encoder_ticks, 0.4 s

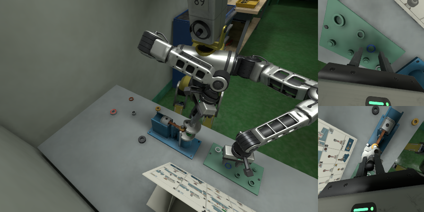R joints 127 -4 -107 89 -63 91 143, 380 35 235, 17 -29 -94, -86 -50 0, 20. L joints 105 51 -123 105 -86 67 60, 429 249 45, 0 0 -100, 15 -99 0, 46. Torso joints 348. Base. Camera 786 74 764, -60 -29 -75, -38 92 -5
3491,1998,834,3055,1327,3082,3680,20,3246,2627,646,3248,1071,2813,2728,46,348,0,0,2048

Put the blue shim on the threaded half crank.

3474,2010,807,3066,1311,3069,3691,0,3222,2610,619,3233,1054,2768,2733,46,348,0,0,2048
